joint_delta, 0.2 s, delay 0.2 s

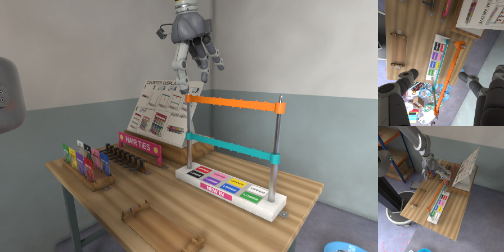R joints -8 24 -33 109 6 46 -31, 579 -194 350, 18 -9 -98, 95 -26 19, 97, tips 0 -67 176, 30 123 158, 0 54 178, -30 124 157. Torso joints 868. Base. Camera -41 -343 375, 93 26 -25, 26 -96 -1

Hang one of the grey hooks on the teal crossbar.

R412471488542473471516468t500515500i500501499m500481500r500500500 T501 B500500500
